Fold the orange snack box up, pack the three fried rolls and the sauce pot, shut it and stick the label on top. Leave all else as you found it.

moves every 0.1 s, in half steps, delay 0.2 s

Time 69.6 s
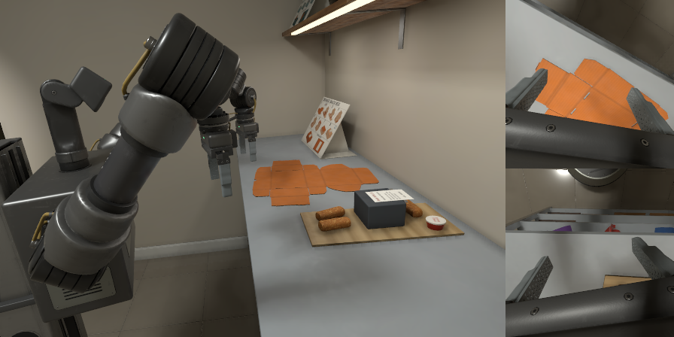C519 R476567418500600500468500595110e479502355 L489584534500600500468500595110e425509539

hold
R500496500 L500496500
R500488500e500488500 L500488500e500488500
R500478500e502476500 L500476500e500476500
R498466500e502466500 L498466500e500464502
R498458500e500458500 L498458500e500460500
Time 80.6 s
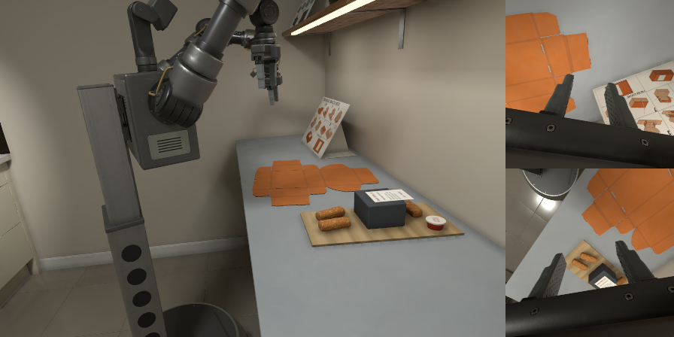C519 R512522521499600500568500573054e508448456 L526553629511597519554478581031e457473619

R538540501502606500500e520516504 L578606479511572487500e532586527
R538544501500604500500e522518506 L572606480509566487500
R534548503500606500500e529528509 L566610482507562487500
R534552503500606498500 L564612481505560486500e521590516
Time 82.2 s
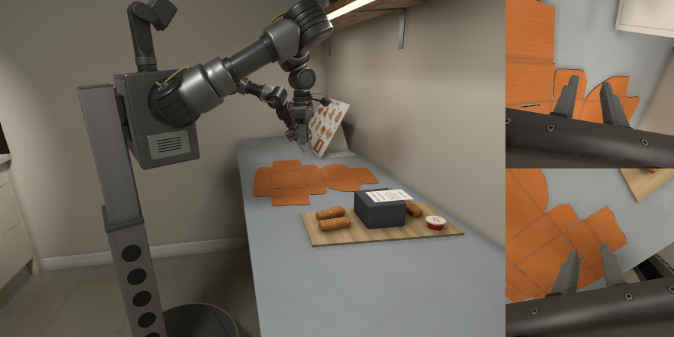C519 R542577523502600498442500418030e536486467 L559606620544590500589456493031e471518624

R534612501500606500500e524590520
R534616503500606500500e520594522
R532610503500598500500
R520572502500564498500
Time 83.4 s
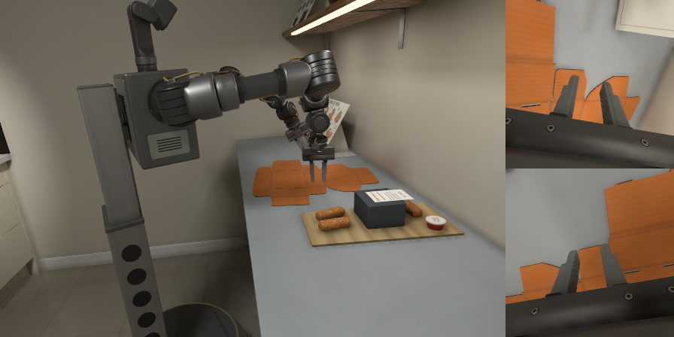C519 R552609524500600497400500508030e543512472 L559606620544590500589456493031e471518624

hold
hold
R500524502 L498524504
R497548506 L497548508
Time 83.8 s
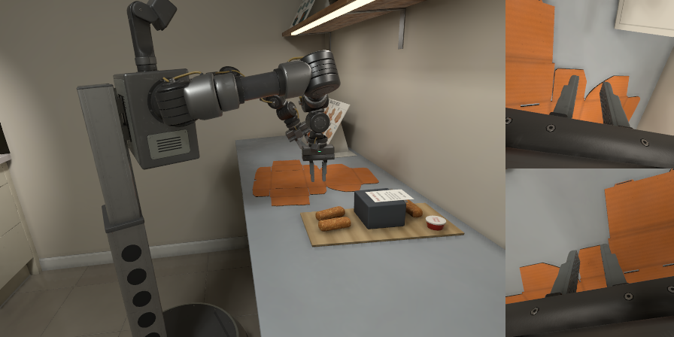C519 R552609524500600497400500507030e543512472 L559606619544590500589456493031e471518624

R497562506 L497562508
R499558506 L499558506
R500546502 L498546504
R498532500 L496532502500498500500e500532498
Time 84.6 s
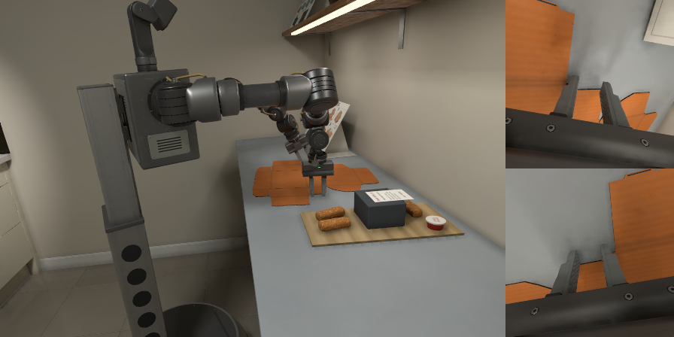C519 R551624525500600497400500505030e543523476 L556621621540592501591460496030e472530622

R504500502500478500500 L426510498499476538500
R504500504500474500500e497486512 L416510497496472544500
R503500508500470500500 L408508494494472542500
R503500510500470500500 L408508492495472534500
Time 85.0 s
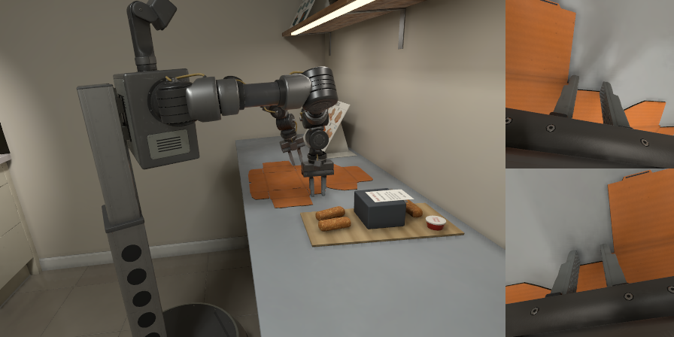C519 R552624525500600496401500490030e543521477 L542623621516599505598484511030e474528618

R501500510500474500500 L414504495496474520500
R497500512500478500500 L424502493497478508500
R497500510500484500500 L444500493500484502500e470486550
R499498508500490500500 L466498495500490502500
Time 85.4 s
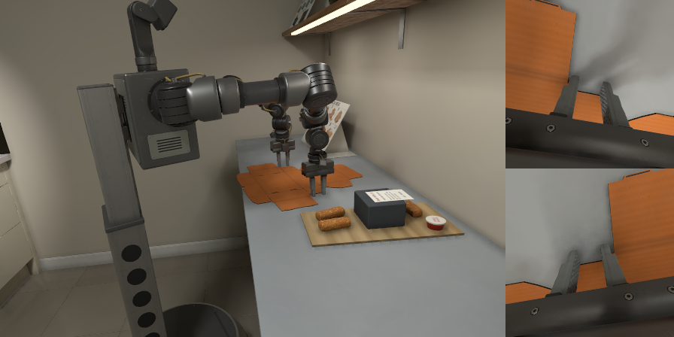C519 R552624527501600497404500471030e542520479 L524624619500600504596499529030e470527625

R504486504 L488484497
R506468499 L500468500
R494448481502498500500 L483448507498500500500
R479438464 L461438513496502500500
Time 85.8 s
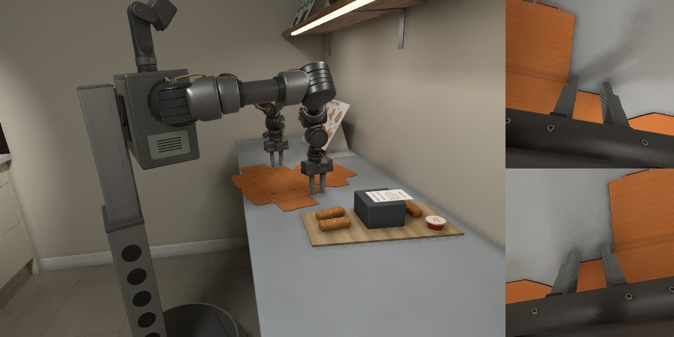C519 R552621528501600497406500467030e542518480 L520621619499600504594500533031e468524629

R478454472 L465454511
R489480489 L486482505
L500500502500500500500
R506504501
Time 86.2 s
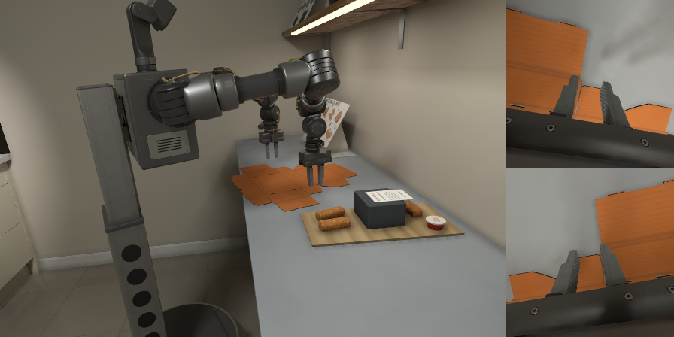C519 R549612523501600498406501466030e543512472 L514612621500600502595500532031e462517636

hold
hold
hold
R496498500 L496496500
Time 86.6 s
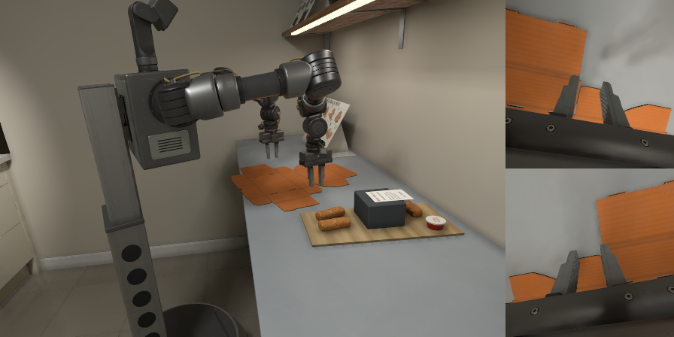C519 R550613523501600498406500466030e543512472 L515613621499600502595500532031e462517636

hold
hold
hold
hold
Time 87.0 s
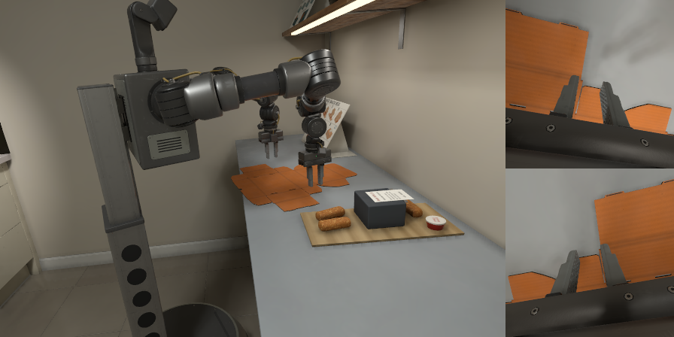C519 R549612523501600498406500466030e543512472 L515612621499600502595500532031e462517636

R491502483500498500540 L483504507500502500540
R483508468500496500540 L469510515500504500540
R479512460500496500540 L460512519500504500540
R479510460500496500540 L460510519500504500540
R479510460500496500540e503500466 L460510519502504500540
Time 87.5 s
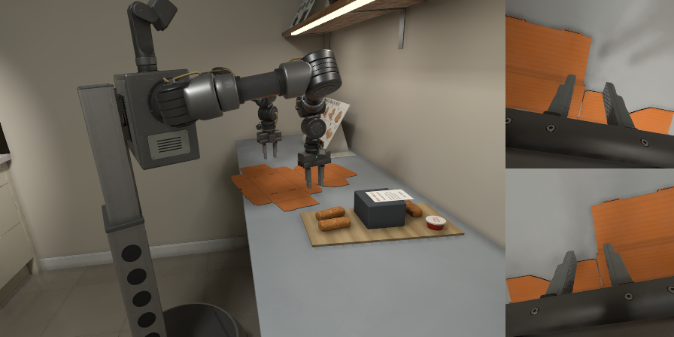C519 R547614519501600498407500464052e543512467 L511613623499600502595500531053e458518641

R479512460500496500535e500496472 L460510521502504500534
R479512460e501502470 L462512521500504500500e472498526
R481512462500498500500 L460512521500504502500
R481510462500496500500 L462508521500504500500
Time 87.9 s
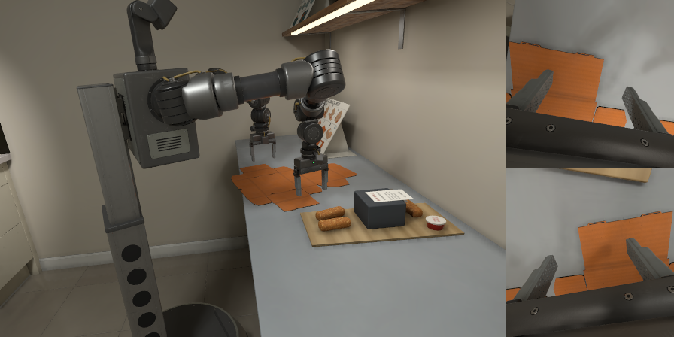C519 R543616511501600498408500462109e544513461 L502616627500600503596499528109e452518646

R479512460498496500500 L460512519500504500500
R479510460498496500500 L460512519500506500500
R479512460500496500500e499514462 L460512521
R483518466500496500500e499528464 L466518517500504500500
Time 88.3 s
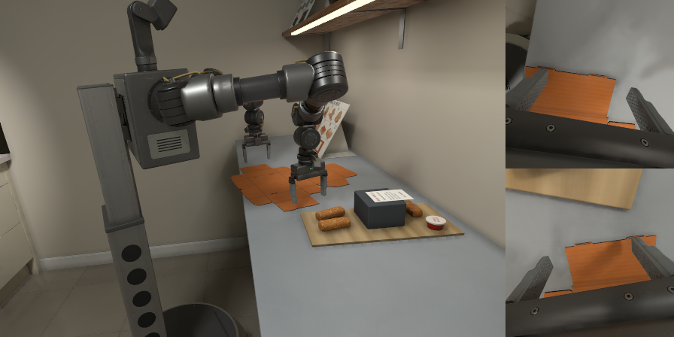C519 R539618503502600497409500460109e544514454 L494618631500600503597500525109e446518652

R486524475e498536476 L475524512
R491526485e501528490 L486526505
R498520498 L496520502
R500512502 L500512500
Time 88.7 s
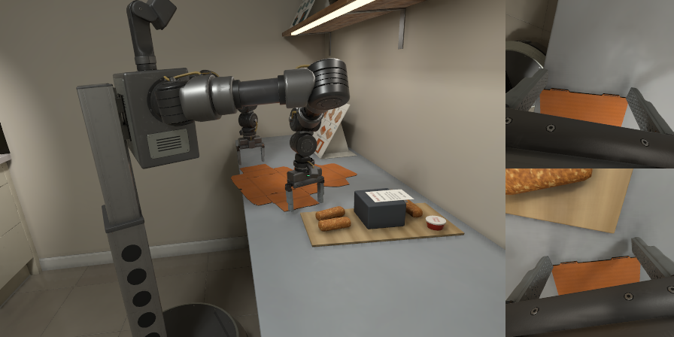C519 R535623496502600497409500458109e543520448 L488622634500600503597500522109e442521655

hold
L500502500502502500500
hold
L500502500500500500500
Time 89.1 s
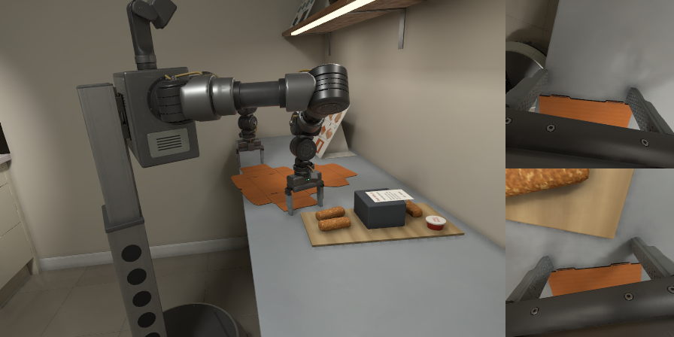C519 R535624496501600497409500458109e544521449 L488624634499600503597500522109e442521654

R497504506 L503502494
R492504517 L508504483
R490500523498500500500 L508498479502500500500
R492490517496500498500 L508490483504500500500
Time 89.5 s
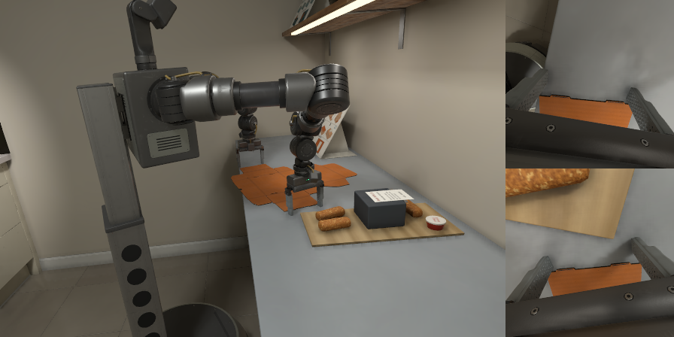C519 R535624496502600497409500458109e544521450 L488624634499600504598500522109e443522654

R495474516490498495500 L505472488512500503500
R494450520481496490500 L508450483522502504500
R495468512489504493500 L505468486512498501500
R501524494516514505500 L497524506484488495500
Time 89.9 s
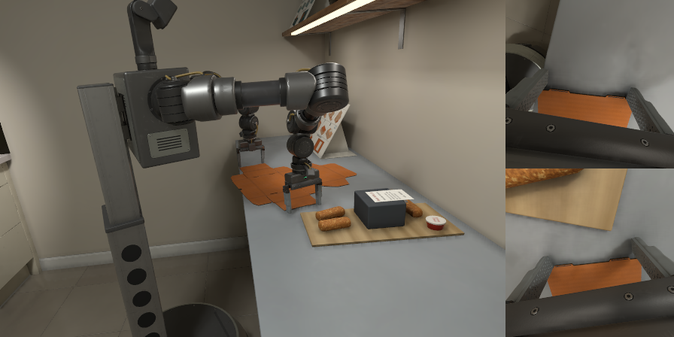C519 R534621498504599489409500459109e544517460 L489621632497599511597500524109e448518650

R503552488527516512500 L495552512472484494500
R500530504 L503532492
R492494521 L508494477494498497500
R492474519e501478516 L506474480
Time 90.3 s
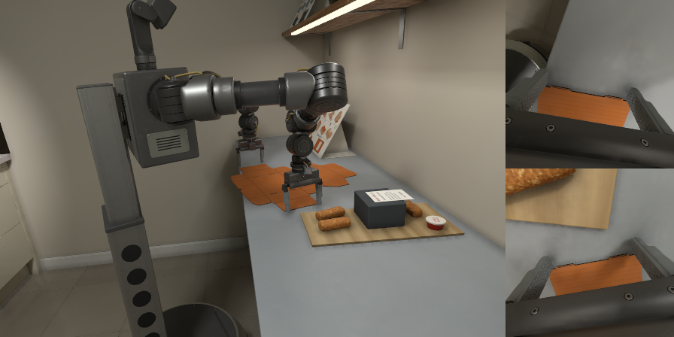C519 R534624498501600496405500468108e544522451 L488624632498600505594500533109e444523653

R492454523502500500500e501462512 L510454481e502466498
R487442535 L513442465e511458491
R481444553506500503500 L519444447494500497500
R476460570510500505500 L524460430490500497500
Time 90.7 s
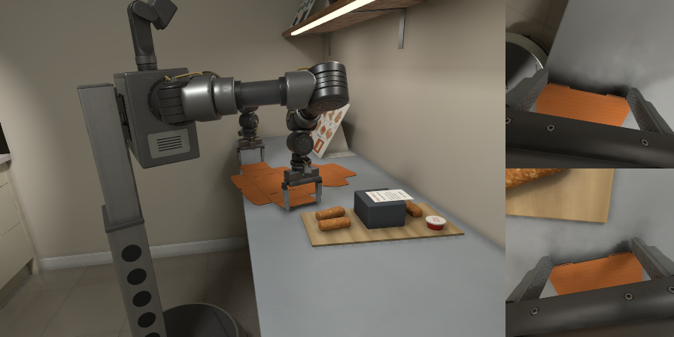C519 R533618500502600495405500467109e544516454 L489618630498600505594500533109e445517652

R473480582517500508500 L529484420482500494500
R477498576521500510500 L528500432478500494500
R478508570527500510500 L524508436473500492500
R477516562529500511500 L520516435471500489500
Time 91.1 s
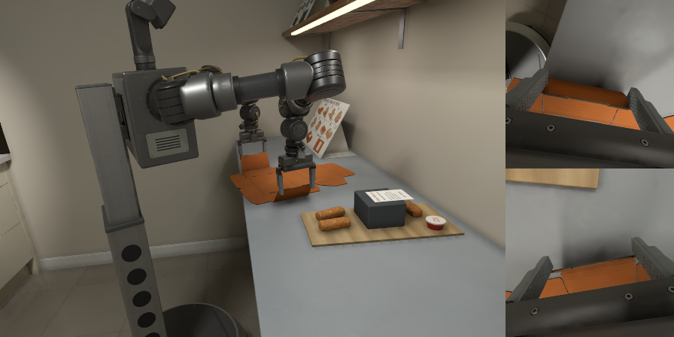C519 R529611513500600502405501467109e544514460 L493611617501600499595500533109e448516650

R487496537521500508500e500514482 L514496457479500492500
R501452508510500503500e498466480 L507452493492500497500e485470509
R531432495498500500500 L520432526502500500500e498446498
R562450499494500497500 L549452542506500503500e522458480
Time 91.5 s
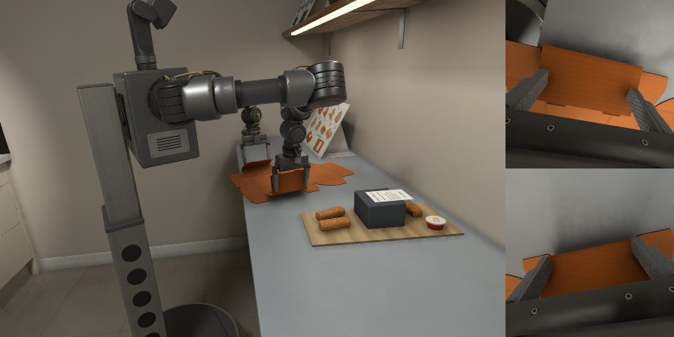C519 R526611523494598518405500467109e544515456 L497611607506598483595500533109e446517651

R589482512492500497500 L578484547508500503500
R605500519492500497500 L596500548508500503500
R606510523490498497500 L599510545510502503500
R598522525486494495500 L593522542514506505500
